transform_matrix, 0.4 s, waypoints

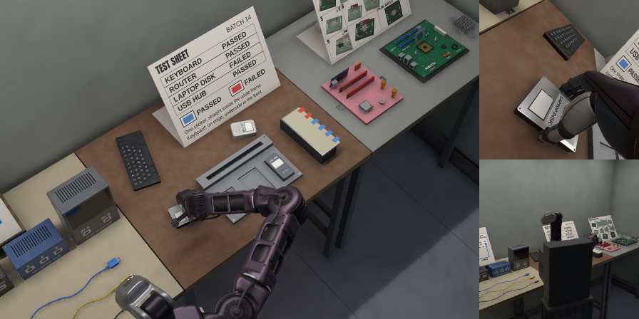R 526 -189 814, 0 0 -100, 100 8 0, 65, tips 13 1 105, 17 79 106, 3 79 105, -11 79 102, -24 77 91. Base. Camera -405 4 2430, 53 -21 -82, -40 -92 -2
matrix: -0.083 0.997 -0.004 0.526 0.997 0.083 -0.002 -0.189 -0.002 -0.004 -1.000 0.814; gripper: 0.065; thumb: 0.013 0.001 0.105; index: 0.017 0.079 0.106; middle: 0.003 0.079 0.105; ring: -0.011 0.079 0.102; little: -0.024 0.077 0.091
base: 0.000 0.000 0.000

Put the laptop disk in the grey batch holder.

matrix: 0.198 0.980 -0.003 0.518 0.980 -0.198 0.002 -0.187 0.001 -0.004 -1.000 0.853; gripper: 0.051; thumb: 0.012 0.018 0.105; index: 0.017 0.071 0.107; middle: 0.003 0.073 0.105; ring: -0.010 0.076 0.102; little: -0.023 0.078 0.090
